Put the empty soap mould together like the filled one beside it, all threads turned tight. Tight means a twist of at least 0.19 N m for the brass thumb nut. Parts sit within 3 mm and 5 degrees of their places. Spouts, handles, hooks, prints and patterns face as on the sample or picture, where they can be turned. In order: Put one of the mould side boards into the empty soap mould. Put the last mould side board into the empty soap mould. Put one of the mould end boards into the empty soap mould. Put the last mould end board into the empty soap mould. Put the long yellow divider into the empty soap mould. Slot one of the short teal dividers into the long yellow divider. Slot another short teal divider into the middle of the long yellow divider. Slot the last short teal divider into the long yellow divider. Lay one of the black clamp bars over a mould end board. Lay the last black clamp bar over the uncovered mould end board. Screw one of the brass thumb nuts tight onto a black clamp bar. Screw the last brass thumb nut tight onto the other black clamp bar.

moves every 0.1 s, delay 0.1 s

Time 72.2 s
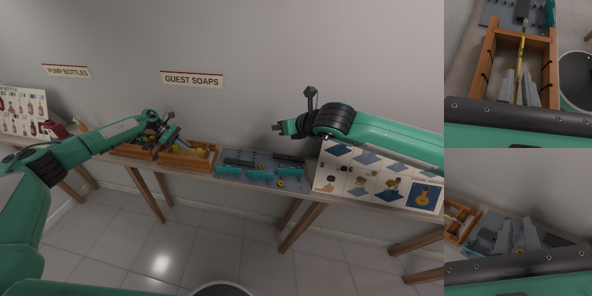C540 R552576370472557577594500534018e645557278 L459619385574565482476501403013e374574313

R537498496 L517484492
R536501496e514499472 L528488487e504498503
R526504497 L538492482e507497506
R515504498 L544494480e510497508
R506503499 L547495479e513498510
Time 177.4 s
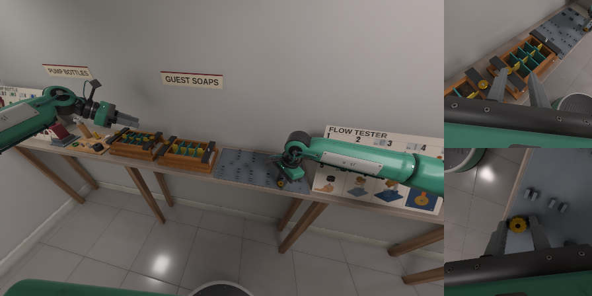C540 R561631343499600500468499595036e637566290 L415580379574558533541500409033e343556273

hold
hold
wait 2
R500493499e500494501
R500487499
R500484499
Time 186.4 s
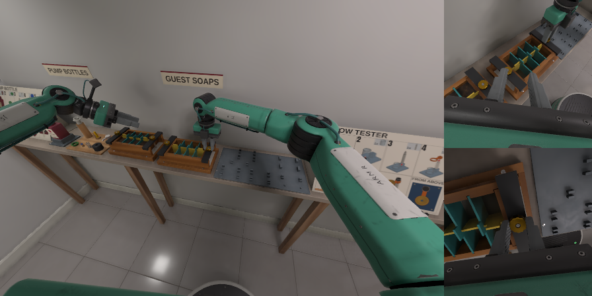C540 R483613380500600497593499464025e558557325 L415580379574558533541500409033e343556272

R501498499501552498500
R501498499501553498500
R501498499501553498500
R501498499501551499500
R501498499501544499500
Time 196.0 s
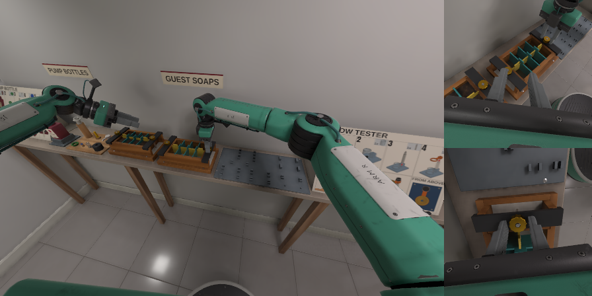C540 R483614380501600497493497400033e558555325 L415580379574558533541500409033e344556272

R501499499499448501500
R501499498499446501500
R500499498500447501500
R501499499500447501500
R501499499499446501500
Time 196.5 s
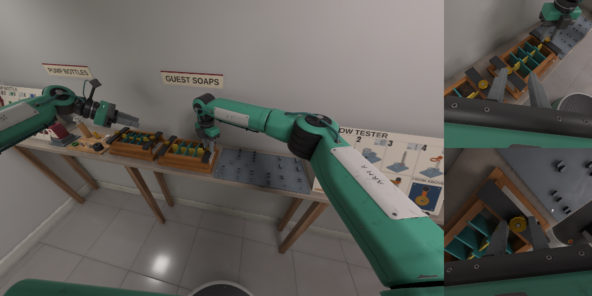C540 R483614380501600498577498436033e557556325 L415580379574558533541500409033e344556272

R501499499499446501500
R501499498499447502500
R501499498499447502500
R501499499500447501500
R501499499500447501500
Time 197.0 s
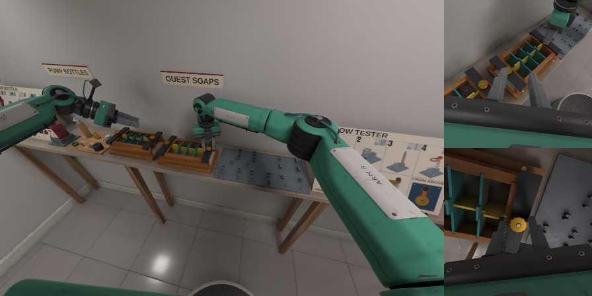C540 R483614380501600497596500530033e557557325 L415580379574558533541500409033e344556272

R501498499499447501500
R501499499499446501500
R501499499499446502500
R501499499499446502500
R501499499499447501500
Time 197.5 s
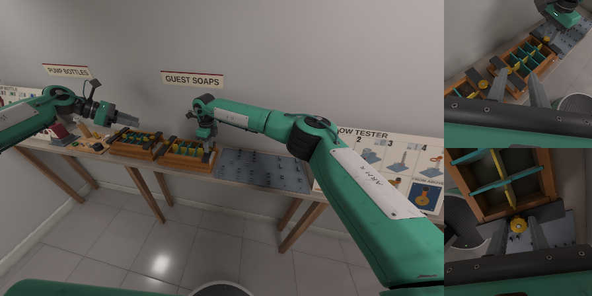C540 R483614380501600497537502593033e557557325 L415580379574558533541500409033e344556272

R501499499500447501500
R501499499500447502500
R501498499499447502500
R501499498499447501500
R500499498499447501500
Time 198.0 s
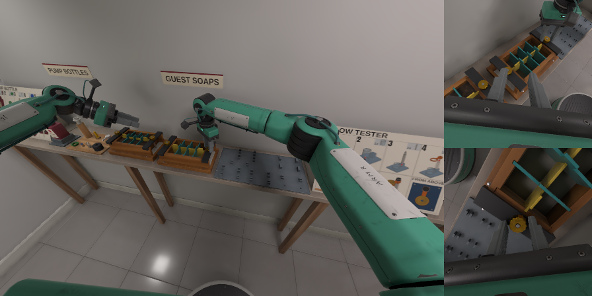C540 R483614380501600497436503576033e558558325 L415580379574558533541500409033e344556272

R501499499499447501500
R501498499499447501500
R501499499499447501500
R501499499499448502500
R501499498500455501500
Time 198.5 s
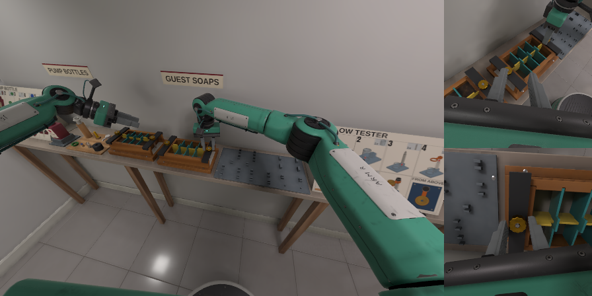C540 R483614380501600497401501489033e557558325 L415580379574558533541500409033e344556272

R501499498500465501500
R501499499500480500500
R501499499
hold
R501499499500500500491
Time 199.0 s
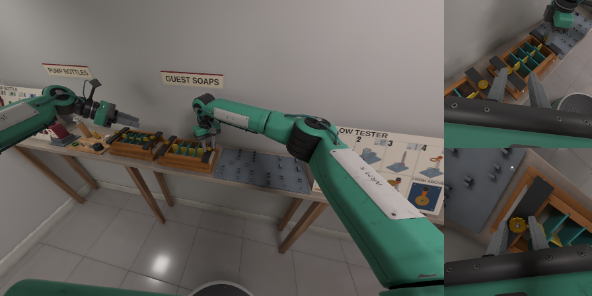C540 R483614380501600498414500449033e557558325 L415580379574558533541500409033e344556272

hold
hold
hold
R500499498500503501500
R500499498500514500500
R500499498500527500500
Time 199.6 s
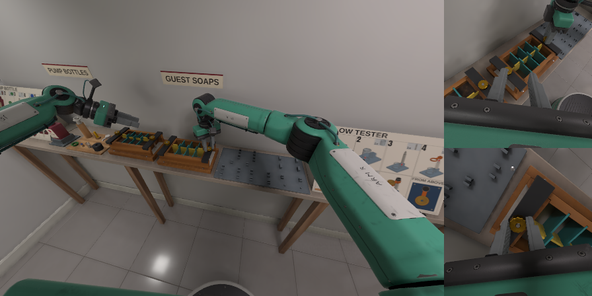C540 R483614380501600498413500450026e557558325 L415580379574558533541500409033e344556272

R500499498501539499500
R500499498501548499500
R500499498501553499500
R500499498501554499500
R500499498501554499500
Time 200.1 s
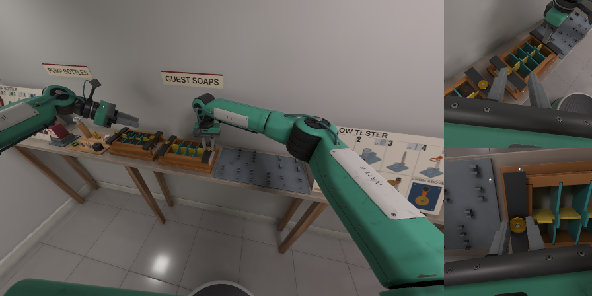C540 R483614380501600498402502521026e557558325 L415580379574558533541500409033e343556272

R500499498501554499500
R500499498501553499500
R500499498501554499500
R500499498501554499500
R500499498501554500500
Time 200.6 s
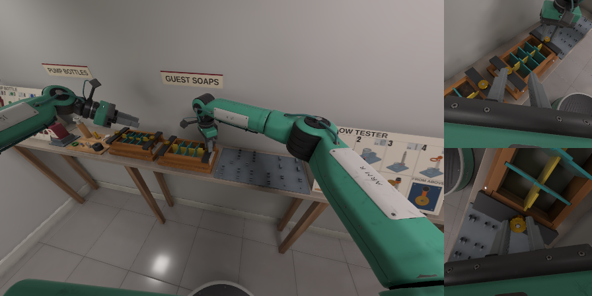C540 R483614380502600498463503593026e557557325 L415580379574558533541500409033e343556272

R500499498501553500500
R500499498501554499500
R500499498501554499500
R500499498501553499500
R500499498501554499500
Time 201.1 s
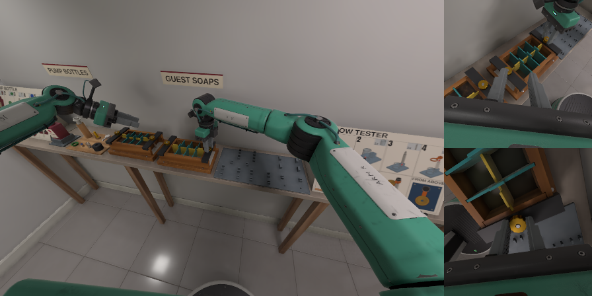C540 R483614380501600498557501582026e557557325 L415580379574558533541500409033e343556272

R500498498500554499500
R500498498500553499500
R500498498501551499500
R500498498501545499500
R500498498501536499500
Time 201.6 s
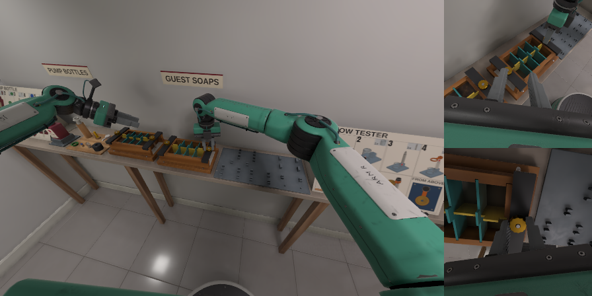C540 R483614380501600497600499499026e557556325 L415580379574558533541500409033e343556272

R500498498500520499500
R500498498500507500500
hold
hold
R500498498500519500490
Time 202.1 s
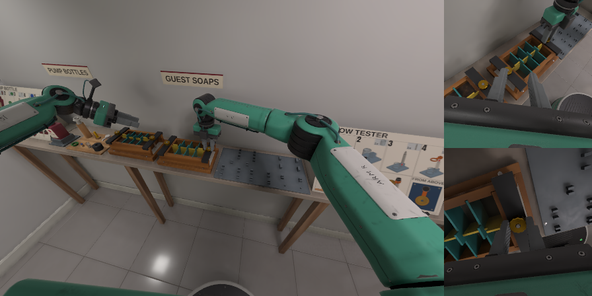C540 R483614380501600498594498466026e557556325 L415580379574558533541500409033e343556272

R500498498500535499490
R500498498500527499490
R500498498500511500500
hold
hold
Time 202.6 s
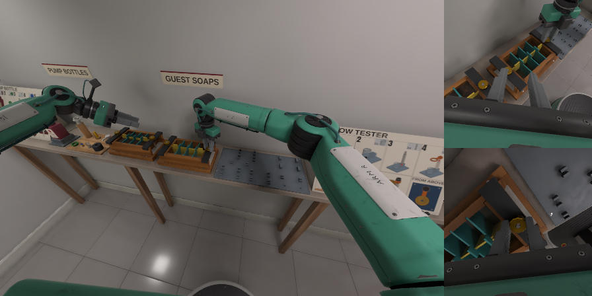C540 R483614380501600497577498436025e557556325 L415580379574558533541500409033e343556272

hold
hold
R500498498500519500500
R500498498501535499500
R500498498501527499500
hold
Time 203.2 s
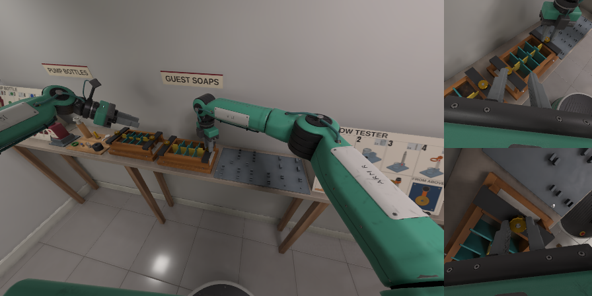C540 R483614380501600498554498416025e557556325 L415580379574558533541500409033e343556272

R500498498500502500500
hold
R500498498500503500500
R500498498500519500500
R500498498500533499500
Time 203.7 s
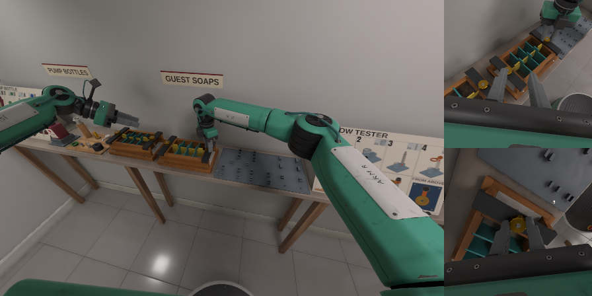C540 R483614380501600498546498411025e557556325 L415580379574558533541500409033e343556272

R500498498500526499500
hold
R500498498500502500500
hold
hold
R500498498500519500500
